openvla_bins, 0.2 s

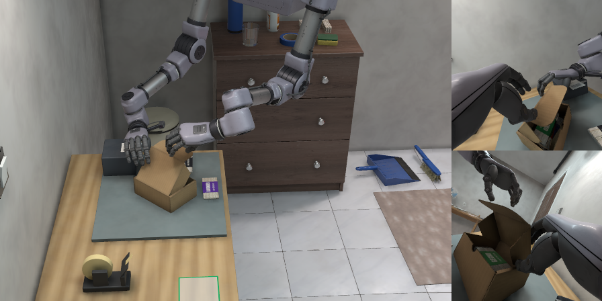R -252 40 2082, 22 94 -27, -4 -26 -96, 44, tips 16 18 124, 23 77 125, 5 79 125, -14 79 122, -35 79 110. L -139 -11 1986, -45 57 68, 89 28 36, 41, tips 15 -19 124, 23 -75 125, 5 -76 125, -13 -77 122, -34 -77 110. Base. Camera 1261, 0 -84 -54

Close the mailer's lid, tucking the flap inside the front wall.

128 128 128 128 128 128 150 127 127 128 128 128 128 128 128 128 128 128 128 128 128 128 121 126 138 124 139 132 116 127 132 128 128 125 128 128 127 128 128 128 128 128 128 128 128 128 128
